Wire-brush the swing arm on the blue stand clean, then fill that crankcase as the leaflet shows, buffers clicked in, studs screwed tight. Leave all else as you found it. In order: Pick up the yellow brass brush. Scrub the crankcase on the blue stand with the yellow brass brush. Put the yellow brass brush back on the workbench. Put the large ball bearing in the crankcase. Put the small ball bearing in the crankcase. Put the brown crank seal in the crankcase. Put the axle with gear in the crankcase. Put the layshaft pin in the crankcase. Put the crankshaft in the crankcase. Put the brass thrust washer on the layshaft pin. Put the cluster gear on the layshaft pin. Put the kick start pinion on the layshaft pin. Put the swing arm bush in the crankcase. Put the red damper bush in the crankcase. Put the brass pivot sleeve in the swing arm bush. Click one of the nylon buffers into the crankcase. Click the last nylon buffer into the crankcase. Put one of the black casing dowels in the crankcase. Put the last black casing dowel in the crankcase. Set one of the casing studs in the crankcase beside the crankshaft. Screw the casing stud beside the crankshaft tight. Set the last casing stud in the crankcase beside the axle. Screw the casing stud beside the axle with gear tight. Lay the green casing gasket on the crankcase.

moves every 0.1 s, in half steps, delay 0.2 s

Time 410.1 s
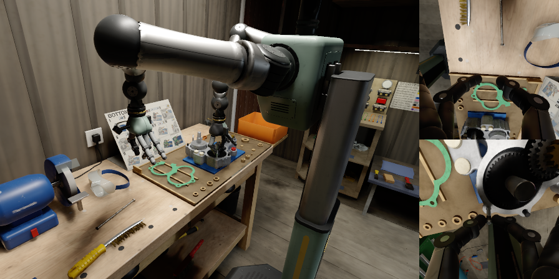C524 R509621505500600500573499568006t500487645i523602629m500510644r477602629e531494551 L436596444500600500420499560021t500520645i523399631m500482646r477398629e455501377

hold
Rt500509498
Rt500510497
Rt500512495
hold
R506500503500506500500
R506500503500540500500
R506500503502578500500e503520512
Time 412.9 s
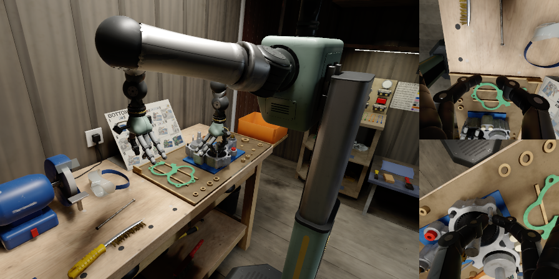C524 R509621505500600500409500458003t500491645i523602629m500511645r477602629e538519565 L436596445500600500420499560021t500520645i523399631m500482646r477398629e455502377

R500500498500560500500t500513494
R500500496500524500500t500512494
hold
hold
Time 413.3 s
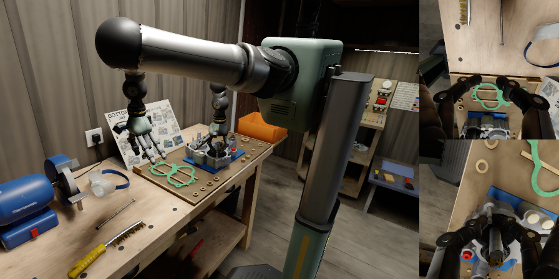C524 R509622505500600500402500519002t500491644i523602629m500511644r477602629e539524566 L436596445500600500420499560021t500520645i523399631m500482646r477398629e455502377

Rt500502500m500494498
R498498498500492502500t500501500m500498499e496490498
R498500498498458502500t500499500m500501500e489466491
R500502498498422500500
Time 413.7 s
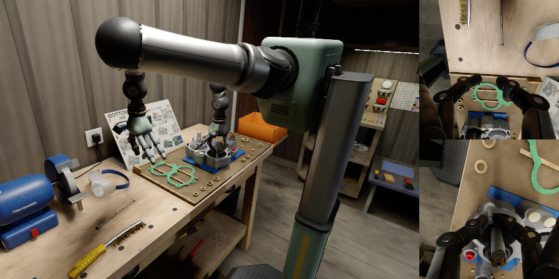C524 R509622505500600500402500520003t500490644i523602629m500511644r477602629e539524566 L436596444500600500420499560021t500520645i523399631m500482646r477398629e455502377

R500500500498402500500t500500499e491468489
R502502500498398500500t500500499m500502500
R502502500500400500500t500498499m500504500e495490495
R502500500500400500500m500502500
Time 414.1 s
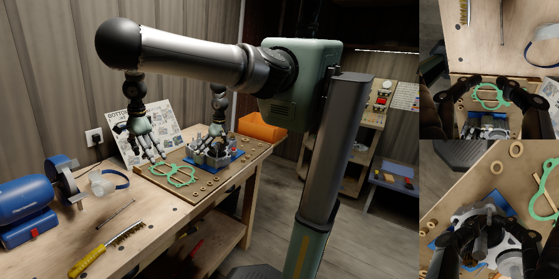C524 R509622505500600500407500463007t500488644i523602629m500512645r477602629e537517564 L436596444500600501420499560021t500520645i523399631m500482646r477398629e455502377

R502500500498402500500
R502500500498400500500m500498500
R504498500500400500500e492474487
R504496500500402500500t500497501m500500501
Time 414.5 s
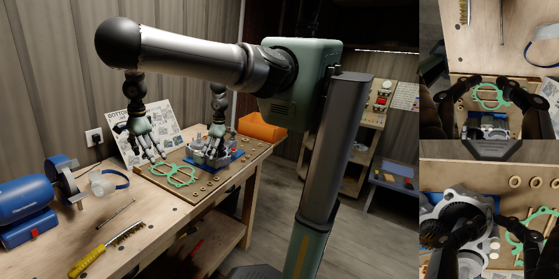C524 R509623505500600500459500409011t500486644i523602629m500514645r477602629e536514563 L436596444500600500420500560021t500520645i523399631m500482646r477398629e455502377

R504498500498400500500t500496501m500502501
R504500500498406500500e494476487
R504500500500440500500t500497501m500503501
R504498500500480500500
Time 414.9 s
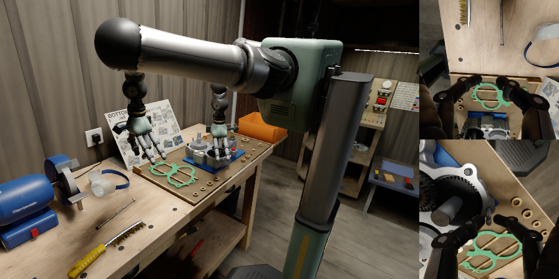C524 R509622505500600500531500405013t500484644i523602629m500514645r477602629e535509561 L436596444500600501420499560021t500520645i523399631m500482646r477398629e455502377

Rt500498500m500502501
hold
Rt500501500m500500501
Rt500504500m500496500
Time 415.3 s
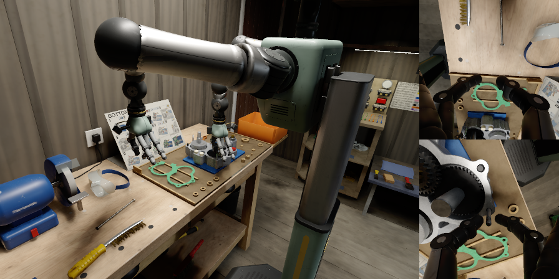C524 R509622505500600500547500412017t500482645i523602629m500517646r477602629e534507559 L436596444500600500420499560021t500520645i523399631m500482646r477398629e455502377

Rm500495500
Rt500504500m500495500
Rt500504500m500495500
Rt500504500m500495500
Rt500504500m500495500
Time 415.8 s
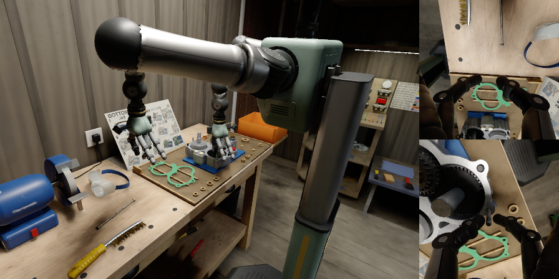C524 R509622505500600500547500412010t500485645i523602629m500513647r477602629e534507559 L436596444500600500420499560021t500520645i523399631m500482646r477398629e455502377

Rt500499500m500499500
Rt500505498i500499501m500490496r500499501
Rt500511495i500496503m500481490r500496503
Rt500516492i500493506m500475486r500493506
Ri500493505m500477487r500493505
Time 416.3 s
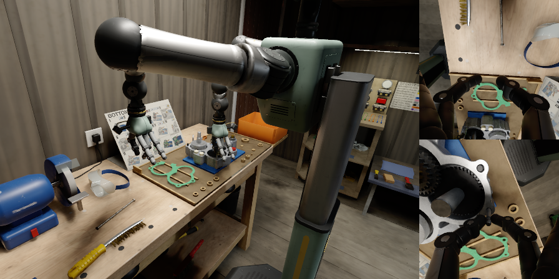C524 R509622505500600500547500412004t500487645i523602630m500509647r477602630e534507559 L436596444500600500420499560021t500520645i523399631m500482646r477398629e455502377

R502498500500508500500t500516492i500494505m500476487r500494505
R502498500500542500500t500516493i500494505r500494505
R502498500502578502500i500493504r500493504
R502498500502596502500
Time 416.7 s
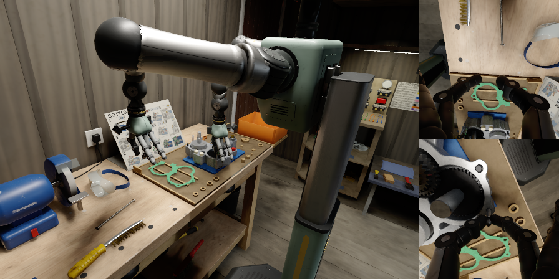C524 R509622505501600500541499409002t500489644i523595636m500508646r477595636e534507560 L436596444500600500420499560021t500520645i523399631m500482646r477398629e455502377

R502498500500600500500i500495503r500495503e507526511
R502498500500602500500i500493504r500493504
R502498500502600500500
R502498500502600500500e505520507
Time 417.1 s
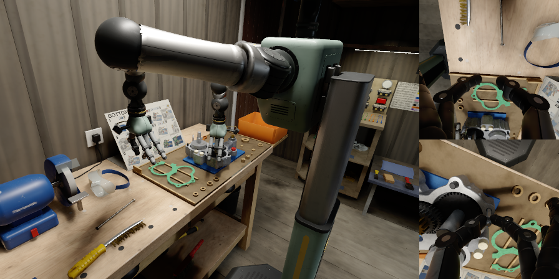C524 R509622505500600499471500404002t500489644i523587640m500508646r477587640e536512562 L436596444500600500420499560021t500520645i523399631m500482646r477398629e455502377

R502498500502598502500i500496502r500496502
R500498502502600502500
R500498504502602502500e505518507
R501498506502602500500 Le498502504
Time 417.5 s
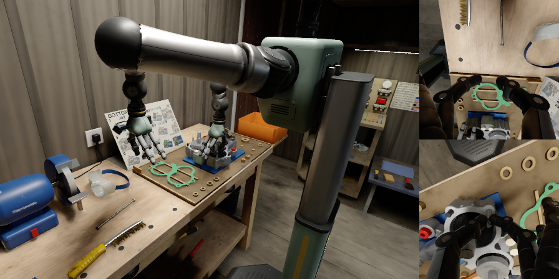C524 R509622504500600500409500458000t500489644i523580644m500507646r477580644e538519564 L436596444500600501420499560021t500520645i523399631m500482646r477398629e455502377

R501498506502594500500i500498501r500498501
R503500508502558500500
R505498511
R505498511500504500500
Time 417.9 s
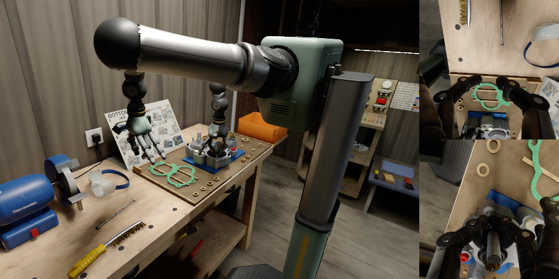C524 R508622504500600500401500517000t500491644i523579645m500505645r477579645e538521565 L436596444500600501420500560021t500520645i523399631m500482646r477398629e455502377

hold
R504498502m500480488
hold
hold
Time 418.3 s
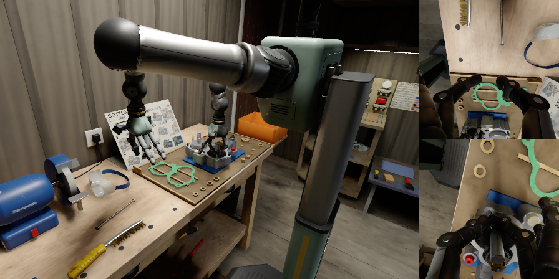C524 R508622504500600499402500521000t500491644i523578645m500505645r477578645e539522565 L436596444500600501420499560021t500520645i523399631m500482646r477398629e455502377

Rt500513494m500480489
hold
Rt500509496i500504498m500485492r500504498
Rt500500499i500513493m500499498r500513493
Rt500491501i500517490m500511501r500517490
Rt500489501i500515490m500515502r500515490
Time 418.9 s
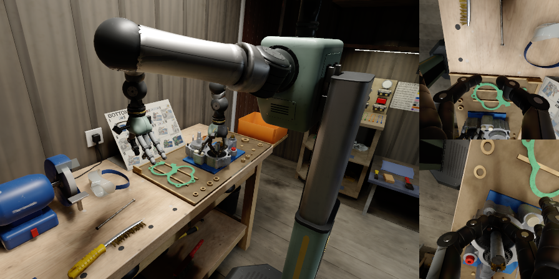C524 R508622503500600499402500522000t500492644i523582643m500503645r477582643e538522565 L436596444500600501420499560021t500520645i523399631m500482646r477398629e455502377

Rt500488501i500510492m500515502r500510492
Rt500493500i500509493m500508501r500509493
Rt500498500i500507494m500502500r500507494
Rm500499500
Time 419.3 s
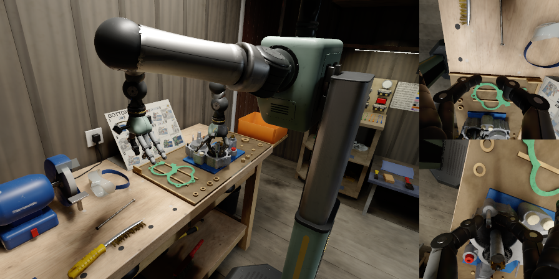C524 R508622504500600500402500521018t500482645i523597634m500517646r477597634e538522565 L436596445500600500420500560021t500520645i523399631m500482646r477398629e455502377

R504490502t500502500m500498500
R505480507
R505468507m500498500
R503460504m500499500e500462502 Le498502504
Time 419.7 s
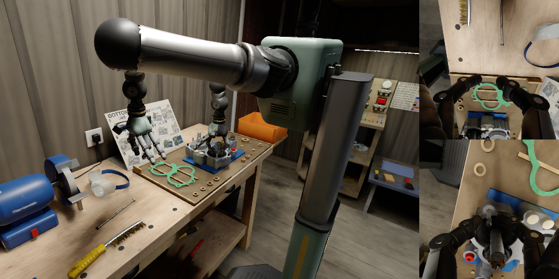C524 R508621504500600500402500521019t500481645i523602629m500517647r477602629e538522565 L436596444500600501420499560021t500520645i523399631m500482646r477398629e455503377

R504464502e497452494
R504476500e497464494
R502486498
hold
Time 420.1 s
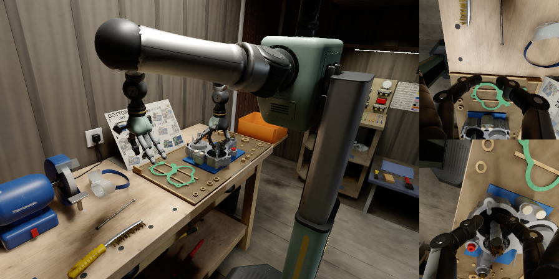C524 R509614505500600500402500521017t500482644i523603629m500516647r477603629e539514566 L436596445500600500420499560021t500520645i523399631m500482646r477398629e455503377

hold
R504498502
Lt500506502i500501500m500494502r500503502
Lt500521505i500508506m500479505r500511508
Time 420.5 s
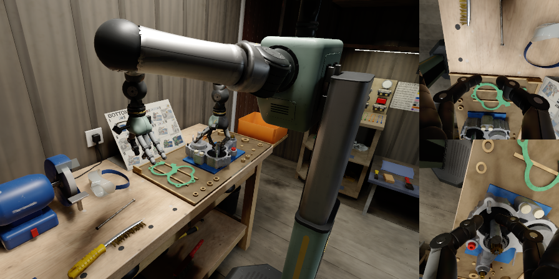C524 R509613505500600500402500521017t500482644i523603629m500516647r477603629e539512566 L436596444500600500420499560021t500520645i523399631m500482646r477398629e455503377

Lt500541504i500518512m500464504r500518512
Lt500548500i500517511m500453499r500523514
Lt500538496i500516507m500463495r500519510
Lt500522495m500477495
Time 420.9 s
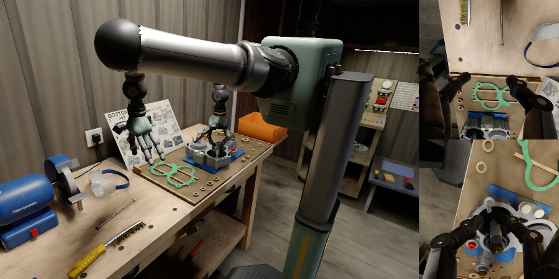C524 R509613505500600500402500521017t500482644i523603629m500516647r477603629e539512566 L436596444500600500420499560069t500543650i523414642m500457652r477410639e455503377

Lt500512496i500504500
hold
Rt500498500m500502500
R507498505500490500500t500495500m500505500 L507504511500490500500
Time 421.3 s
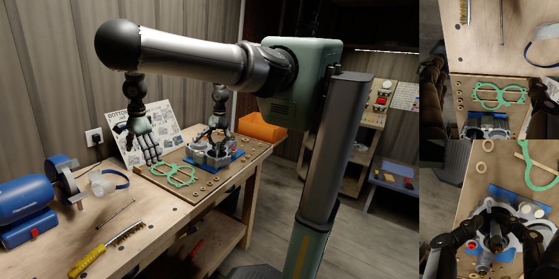C524 R509613505500600500402500521017t500482644i523603629m500516647r477603629e539512566 L436596444500600500420499560126t500572646i523426647m500427647r477425646e455503377

R512496514500476500500t500492500m500509500 L513514528500478500500
R521494525500460500500t500489500m500511500 L519528547500460500500
R528492534500444500500t500488500m500512500 L525538563500444500500e475502570
R531490540500434500500t500487500m500512500 L527544576500434500500e474508583
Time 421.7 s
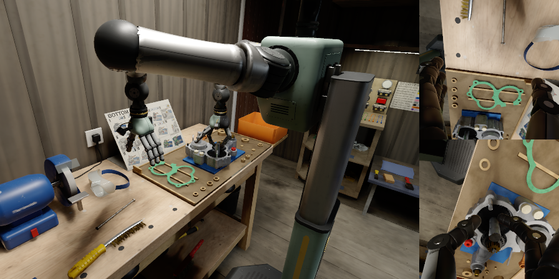C524 R510612507500600500400500508027t500477645i523603629m500522647r477603629e540511567 L438599448500600500414500550126t500576645i523426647m500426647r477426646e454503380

R535488545498426500500t500487500m500512500 L530550584500426500500
R537490543498424500500t500487500m500512500e544474536 L532552582500424500500
R537490543500422500500t500487500m500512500e541472527 L532554582500424500500
R535488541500422500500t500487500m500512500 L532552584502424500500
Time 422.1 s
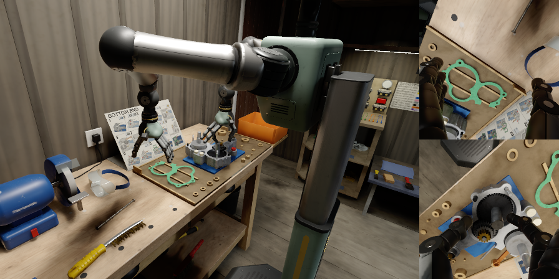C524 R517611516500600500409500458055t500463645i523603629m500536647r477603629e547507573 L443609465501600500400501501126t500576645i523426647m500426647r477426646e448506396

R537488543498420500500t500487500m500512500 L532554586502422500500
R535488545498422500500t500487500m500512500 L532552586500422500500
R535490545500422500500t500487500m500512500e549478524 L532552586500422502500
R537490545500420500500t500486500m500512500 L531550580500428502500
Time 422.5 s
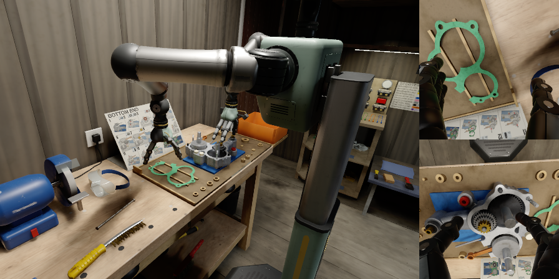C524 R524608525500600499448499415083t500449645i523603629m500550647r477603629e558502580 L449621484501600501416501447126t500576645i523426647m500426647r477426646e446515416

R535488543500422500500t500487500m500512500 L526542566502438500500
R535488541500422500500t500490500m500511499 L520532549502452500500
R533488540500424500500t500491501m500511500 L512520532502470500500
R532490536500430500500t500495501m500508500e553488514 L506510515502484500500e508506521
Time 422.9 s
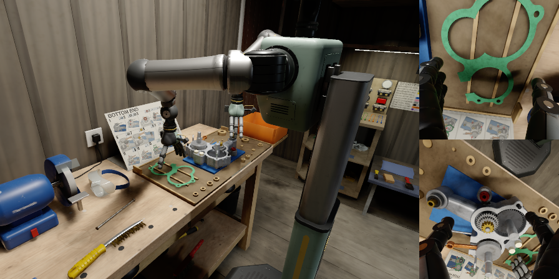C524 R531606536500600499505499400113t500434645i523603629m500565647r477603629e570498585 L455632501501600501453501412126t500576645i523426647m500426647r477426646e449526433

R528490534500436500500t500494500e545486510 L503502504
R521492523500452500500t500496499e535492508
R514494516500466500500e525508507
R507498507500482498500e513514508
